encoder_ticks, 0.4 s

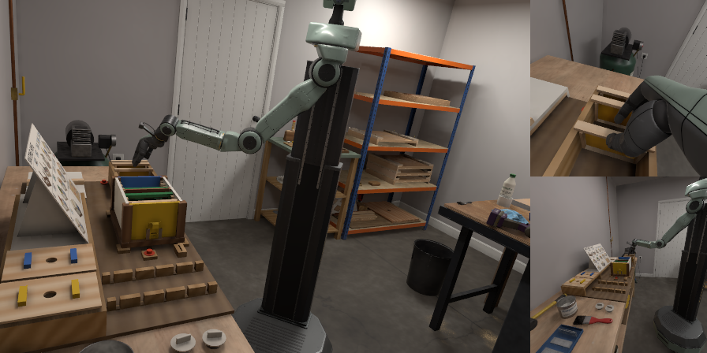R joints 73 33 65 -27 -64 79, 243 -737 154, 29 -31 -90, -75 -66 -1, 11, tips 20 35 149, 20 78 151, 8 52 90, -13 48 79. Torso joints 826. Base. Camera 1653 257 679, -92 -25 -29, -31 94 15
2876,2426,2792,1746,1323,2944,11,20,35,149,20,78,151,8,52,90,-13,48,79,826,0,0,2048

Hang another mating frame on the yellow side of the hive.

2876,2422,2757,1735,1356,2965,11,20,35,149,21,77,150,8,52,90,-13,48,79,826,0,0,2048
